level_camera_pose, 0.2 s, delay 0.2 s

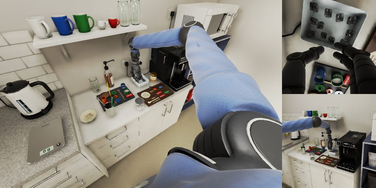R -55 663 918, -2 100 8, 71 7 -70, 26, tips 0 -25 176, 15 23 178, -15 23 178. Base. Head -34 44. Camera 743, 0 69 72, 100 0 0
R486666480498600508571507430026t500500500i500500500m500500500 B500500500 E500500

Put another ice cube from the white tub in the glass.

R488667484499600504578504438035t500495500i500505500m500505500
